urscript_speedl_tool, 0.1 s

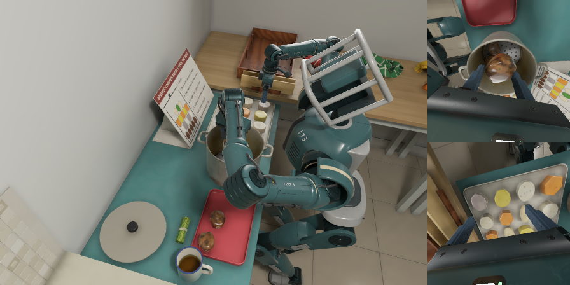R 272 825 1113, 0 100 0, -26 0 -97, 110. L 91 734 709, 9 99 14, -85 0 53, 61. Base. Camera 985, 2 73 69, 100 -3 0

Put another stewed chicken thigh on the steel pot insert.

speedl(in_tool([0.000, 0.000, 0.000, 0.00, 0.00, 0.00]), a=5) # right
rq_move(0) # right
speedl(in_tool([-0.213, 0.059, 0.082, -0.08, 0.09, -0.47]), a=5) # left
rq_move(122) # left
set_base([0.000, 0.000, 0.00])
